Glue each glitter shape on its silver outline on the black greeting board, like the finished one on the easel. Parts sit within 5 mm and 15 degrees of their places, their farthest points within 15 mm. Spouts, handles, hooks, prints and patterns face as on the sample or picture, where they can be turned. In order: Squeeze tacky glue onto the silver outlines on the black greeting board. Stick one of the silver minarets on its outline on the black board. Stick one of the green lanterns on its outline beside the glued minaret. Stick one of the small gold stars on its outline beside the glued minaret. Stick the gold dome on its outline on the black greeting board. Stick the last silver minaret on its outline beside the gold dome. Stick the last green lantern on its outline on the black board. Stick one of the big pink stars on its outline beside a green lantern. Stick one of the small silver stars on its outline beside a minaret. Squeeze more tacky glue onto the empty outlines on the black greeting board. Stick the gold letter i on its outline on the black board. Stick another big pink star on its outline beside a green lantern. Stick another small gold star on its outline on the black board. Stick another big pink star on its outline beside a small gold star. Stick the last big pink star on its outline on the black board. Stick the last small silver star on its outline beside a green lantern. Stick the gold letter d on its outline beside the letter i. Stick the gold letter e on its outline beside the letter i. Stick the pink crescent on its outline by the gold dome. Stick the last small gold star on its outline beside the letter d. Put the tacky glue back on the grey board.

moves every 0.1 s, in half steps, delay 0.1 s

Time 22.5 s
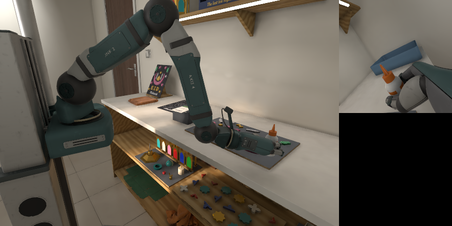C519 R588576387580533550553500415008t515532623i520555625m504555625e497480389

B545503555
B536502544
B525501530
R498498497 B512501515
hold
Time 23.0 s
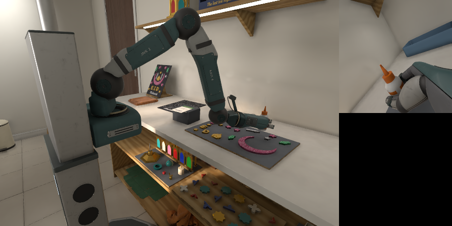C519 R605576434569533564568500427008t515532623i520555625m504555625e515480417

R497496495
hold
hold
hold
hold
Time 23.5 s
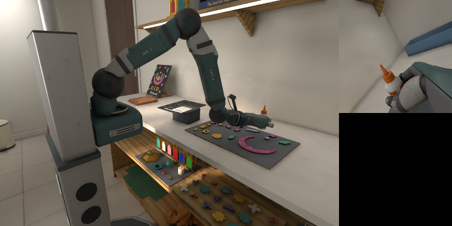C519 R605576434569533564568500427008t515532623i520555625m504555625e515480418

R499470503 B500500500
R497442511496496500500
R487436540476486498500
R478446573455474494500
R475466592443468490500
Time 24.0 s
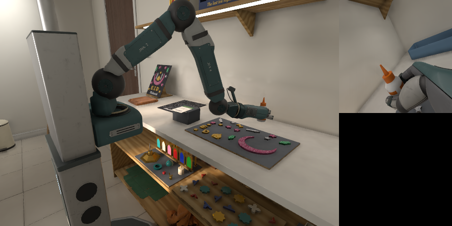C519 R603567438566538565572494431008t515532623i520555625m504555625e509472419

R475482599437464488500
R474490601436462487500
R474494604438462486500
R475496606440462482500
R475496606441462479500
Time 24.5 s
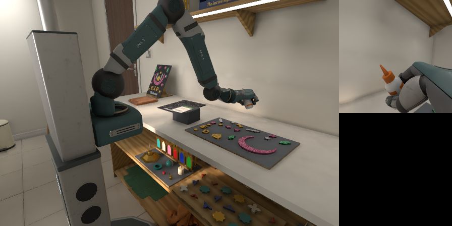C519 R596563463552567553585456473008t515532623i520555625m504555624e502466428

R475498606440462478500
R473498607442462476500
R474500609442462474500
R475500610443460471500
R473500611447462469500
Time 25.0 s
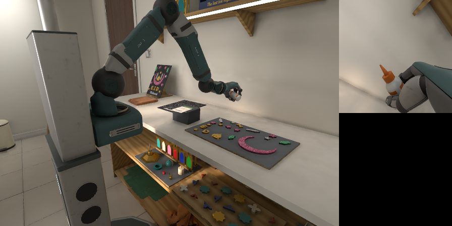C519 R590562491553579530572439533008t515532623i520555625m504555624e498466439

R472498612447462466500t502512497i500489496m500497498
R470500613448462463500
R470500613450462462500
R470502613450462460500
R468502614452462459500
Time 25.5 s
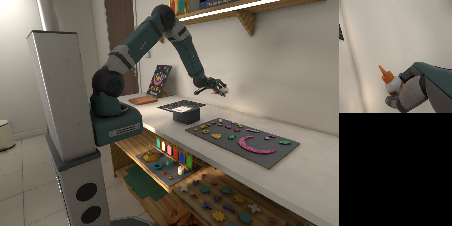C519 R584562520571569513532452582008t515532623i521555625m504555624e495471452

R465504617453462456500
R464506615455464455500
R462510616458464453500
R463512618459464450500
R462518616459464447500
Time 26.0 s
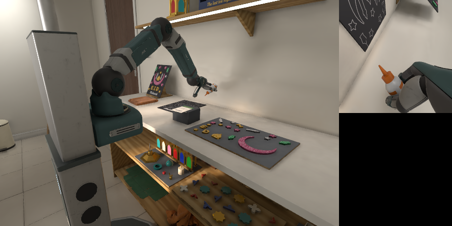C519 R576563551590541516487490599008t515532623i521555625m504555624e492480466

R461526610461466451500
R467540589471474459500
R477550563481482472500
R486552532492490486500
R493544509
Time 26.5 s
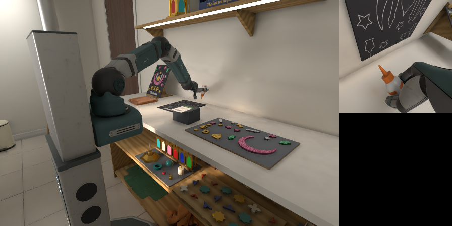C519 R568570578594510533465531589008t515532623i521555625m504555624e490498478

R497524502500500500500
R498506501
hold
hold
R496516500
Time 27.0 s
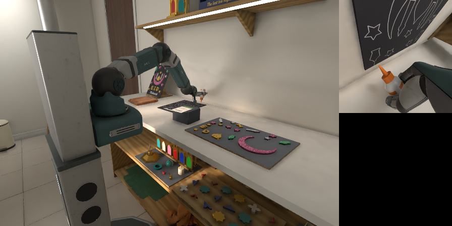C519 R567576579594509534465532588008t515532623i521555625m504555624e490502480

R493532500500498500500
R493528500
R497518499
hold
hold
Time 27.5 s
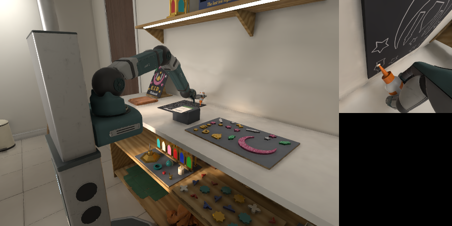C519 R566582579593509535465532588008t514532623i521555625m504555624e491506481

R500494500
R500486500
R500480500
R496482505
R481492539500496500500
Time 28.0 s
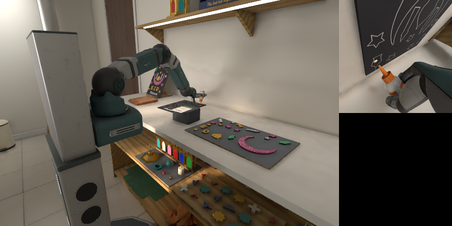C519 R566579579593509535464532588008t515532623i521555625m504555624e490504481

R469500570500492500500
R476510554500494500500
R488516523
R496514505
R497512502500500500500
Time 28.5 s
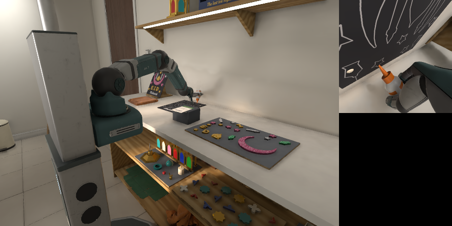C519 R561581590592509539460532586008t515532623i521555625m504555624e488511484

hold
hold
R499494498
R500486500
R500480500500500500500
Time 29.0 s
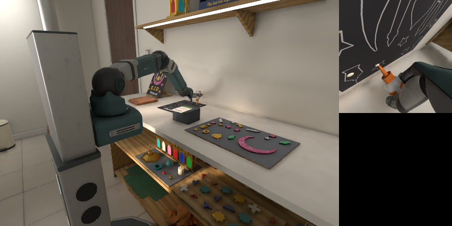C519 R561581590592509539460532586008t515532623i521555625m504555624e488512485

R495482499
R471486499500496500500
R443492499500494500500
R431500497500492500500t503513497
R435508497500492500500
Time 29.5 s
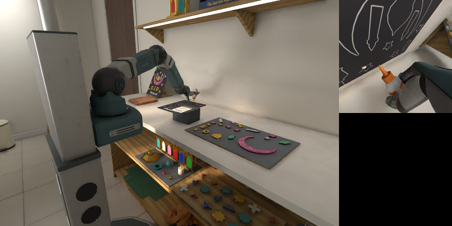C519 R552578590590509542457532585008t515532623i521555625m504555624e485505484

R458514500
R482516501500498500500
R494516501
R498512501
hold
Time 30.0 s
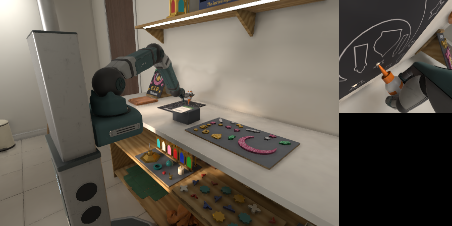C519 R545581590589509545454532583008t515532624i521555625m504555624e482503485

hold
R499494498
R499486498
R500480500
R500482500
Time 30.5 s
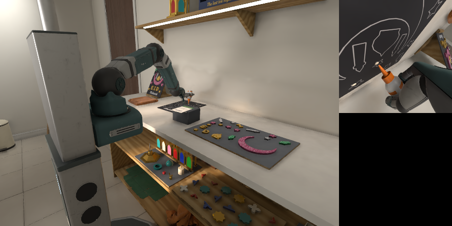C519 R545580590589509545454532583008t515532624i521555625m504555624e482503485

R500490500
hold
hold
R484496484500498500500
R466494467
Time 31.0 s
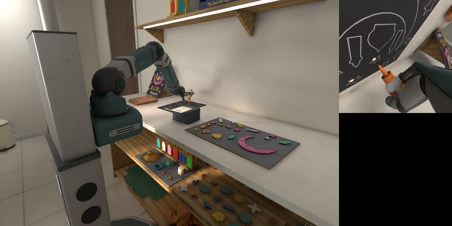C519 R544578590589509545454532583008t515532624i521555625m504555624e482501485

R460496461500498500500
R465506465500498500500
R478514478
R491518489
R498516497
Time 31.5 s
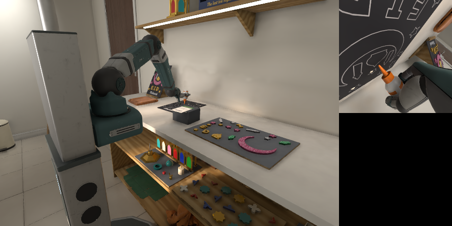C519 R535579582588509547452532582008t515532624i521555625m504555624e479494483

R502512499500500500500
R500506500
hold
R500492500
R502486499
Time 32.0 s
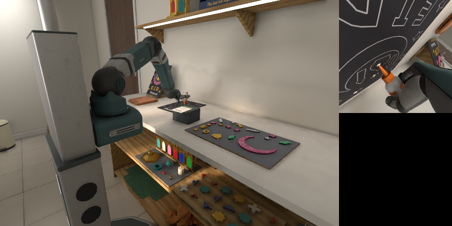C519 R535582581588509547452532582008t515532624i521555625m504555624e479495484

R502480499
R505482497
R530492484500506500500
R554502470500510500500
R544510476
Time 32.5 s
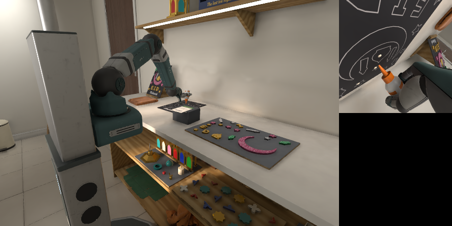C519 R540578579589509545455532583008t515532624i521555625m504555624e480493482

R522514489500504500500
R505516497
R502514499
hold
hold
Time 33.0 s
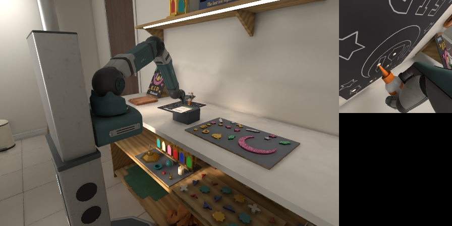C519 R544582577590509542457532584008t515532624i521555625m504555624e483495482

R499492498
R499484498
R500480500
R496482505
R476488526500494500500
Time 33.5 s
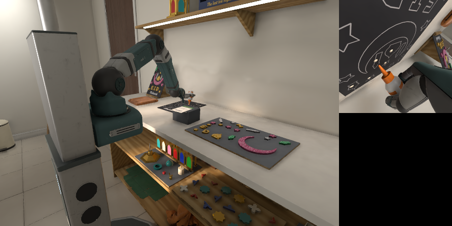C519 R544579577590509543457532584008t515532624i521555625m504555624e482493481

R453494546500490500500
R443502557500488500500
R446508553500490500500
R464514533500492500500
R481514516
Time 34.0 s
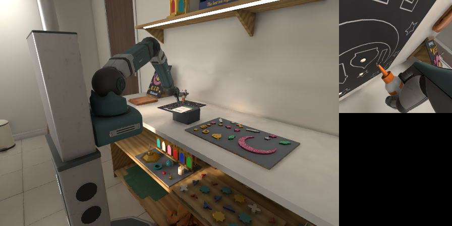C519 R532579589586509550450532580008t515532624i521555625m504555624e477496485

R494514506
R498512501
R497508499
hold
R500494500
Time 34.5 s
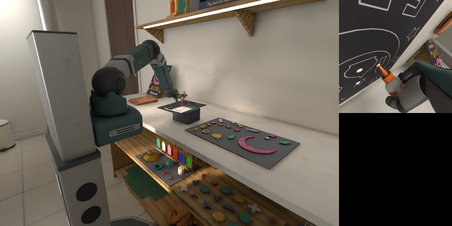C519 R531582590586509551449532580008t515532624i521555625m504555624e477499486

R500486500
R500480500
R500480500
R502488499
hold
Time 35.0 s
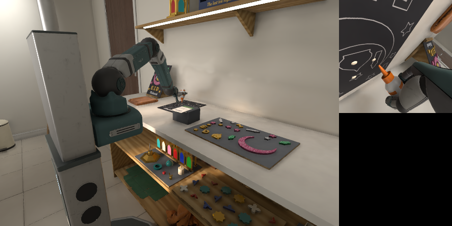C519 R531578590586509551449532580008t515532624i521555625m504555624e476497485

hold
hold
R486498523500496500500
R469498546500494500500
R463504555498492501500
R467506550498494501500
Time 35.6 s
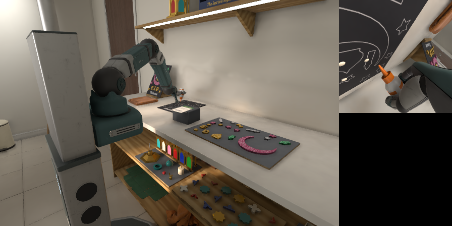C519 R528578595584509553447532579008t515532624i521555625m504555624e475499487

R476512533500496500500
R488516514
R495516503
R496512500500500500500
R498506501
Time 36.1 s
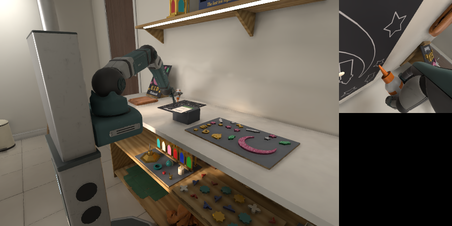C519 R523581603583510556445532577008t515532624i521555625m504555624e473505490

hold
R500494500
R499486498
R500480500
R504480502
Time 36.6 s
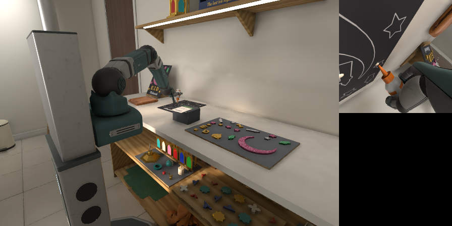C519 R523581603582510556444532577008t515532624i521555625m504555624e473505490

R523488514500502500500t503513497i499489496m500498500
R542494531500504500500
R550502538500504500500
R547506535500504500500
R529512522
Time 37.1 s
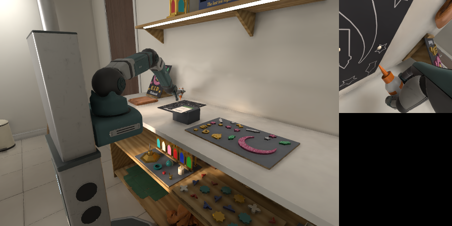C519 R530578608584510554446532578008t515531624i522555625m504555625e475511490

R513516511
R504514502
R500512500
R500506500
hold
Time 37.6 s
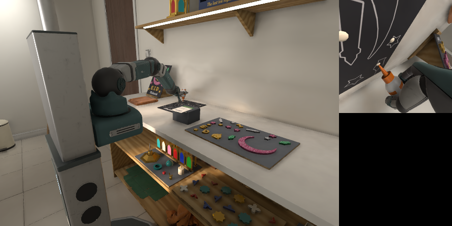C519 R535582612585510553447533579008t515531624i522555625m504555625e477520491

R499494498
R499486498
R500480500
R500482500
R500490500
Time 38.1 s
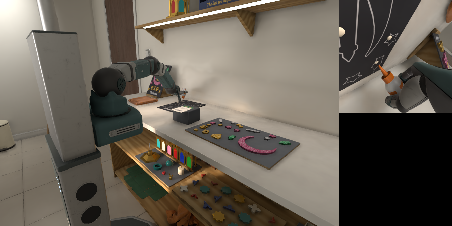C519 R535579612584510553447533579008t515531624i522555625m504555625e477518491

R502496499
hold
hold
R500478500
R500456500m501497498
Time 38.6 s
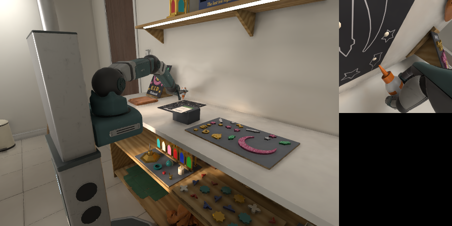C519 R535578611585510553447533579008t515531624i522555625m504555625e477517491

R500432500
R500422500501500502500
R502424499
R501436497500500500500
R502450499
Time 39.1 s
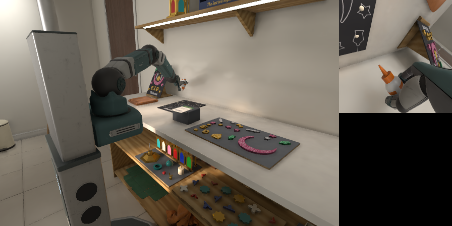C519 R535559611585510553447532579008t516531624i522555625m505555624e476505489

R500464500
R500482500
hold
hold
hold
B499500506
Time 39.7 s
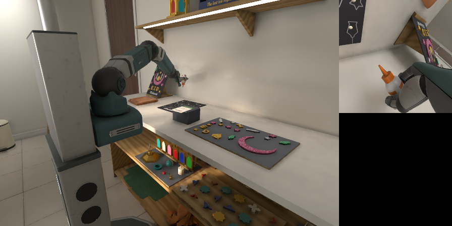C519 R535553611585510553447532579008t516531624i522555625m505555624e475500487

B498500517
B496500529
R497498499 B494500540
R497498499 B493500550
B492500559
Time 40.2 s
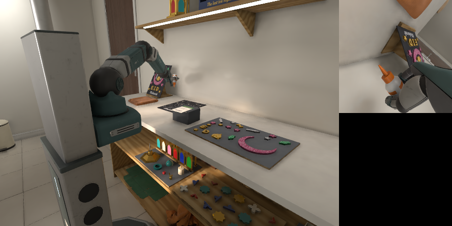C519 R512553619579510561440532573008t516531624i522555625m505555624e467500489

R498500501 B491499566
B491499572
B490499575
R500500500 B489499576
B489499576
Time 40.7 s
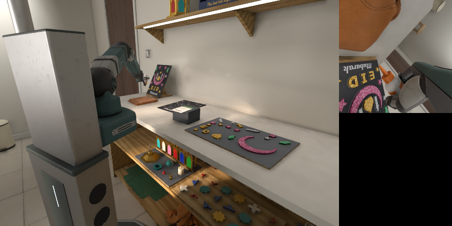C519 R448553629560510579423532555008t516531624i522555625m505555624e441500492

B490499574
B491499570
R500498500500500500500 B491499564
B492499557
R502498499 B493499549
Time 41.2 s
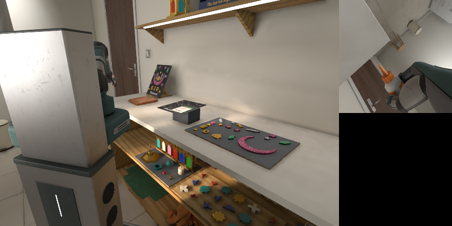C519 R384553621537510593411532532008t516531624i522555625m505555624e412500486

B495500539
B496500528
R503500501 B498500517
R503500501 B498500506
B490500501
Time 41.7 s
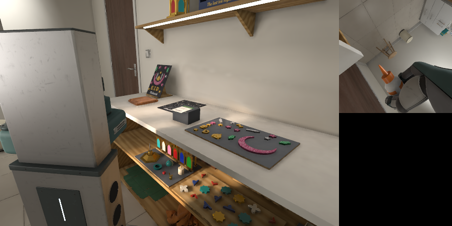C519 R358553612526510596408532522008t516531624i522555625m505555624e400500481

B477500499
B463500499
B452500499
B445500499
B441500499
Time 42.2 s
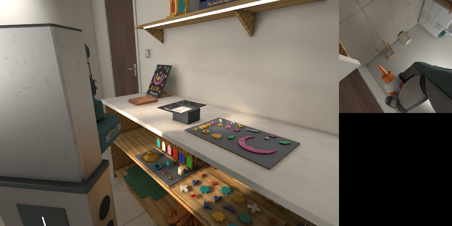C519 R356553594526510596408532522008t516531624i522555625m505555624e397500466

B441500500
Rm500499499 B445500500
B454500500
B464500500
B478500500
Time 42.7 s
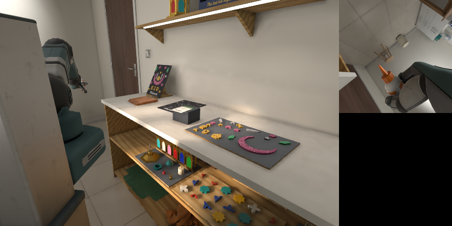C519 R351553565526509596408532522008t516531624i522555625m505555624e393500436

B492500499
B503500494
B510500483
B516499471
R505500501 B521499460
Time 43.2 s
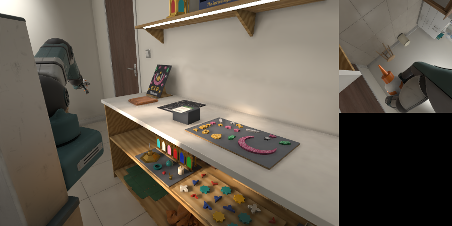C519 R360553567530509595409532525008t516531624i522555625m505555624e395500433

B527499451
R503500501500500500500 B531498443
B534498435
R503500501 B537498430
R500500500 B539497427
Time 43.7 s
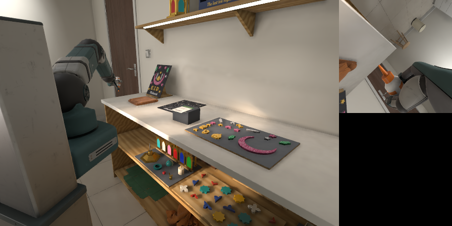C519 R415553590550509586417532545008t516532624i522555625m505555624e418500450

B539497424
B539497424
R501498497 B539497426
B537497430
B534498436
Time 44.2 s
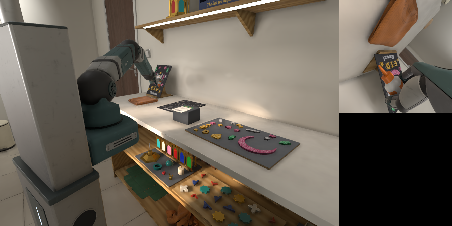C519 R493553601573509568433532567008t516531624i522555625m505555624e455500467

R499498498 B530498444
B526498451
R500498500 B520499461
B514499473
R495496499 B508499484
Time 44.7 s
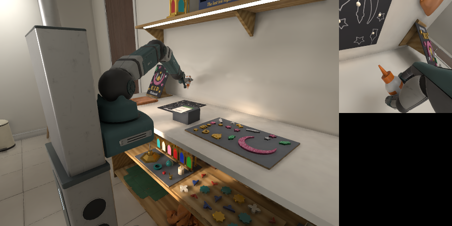C519 R544554597584510554446532578008t516531624i522555625m505555624e485500472

R495498499
hold
hold
R502498499
hold
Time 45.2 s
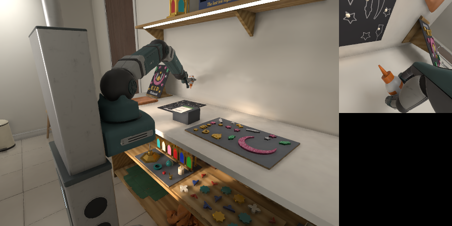C519 R548553596585509552448532579008t516531624i522555625m505555624e488500472

hold
hold
R500470500 B500500500
R496442498502500503500
R483432491510506524500
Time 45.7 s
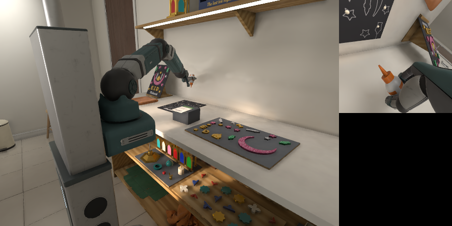C519 R548549596585509552448532579008t516531624i522555625m505555624e488498472

R467440484519512547500
R452466482526514559500
R441498479527514565500
R438518479526514566500
R437526477526514566500
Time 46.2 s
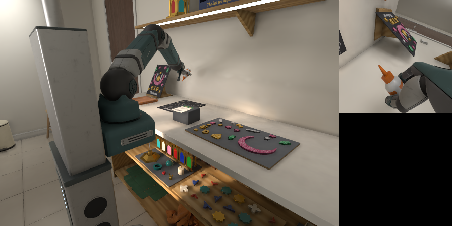C519 R536541591578540548452490587008t516531624i522555625m505555624e484485466

R437528477527514568500
R436530478527512568500
R434530479524512567500
R434530479522512568500
R432530480523510570500
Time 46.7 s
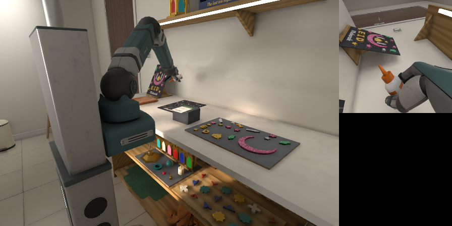C519 R518551585548569554484447583008t516531624i522555625m505555624e479478463

R430532481523510570500
R430532481522510568500
R428532480520508569500
R426530481519508570500
R424530482519506570500
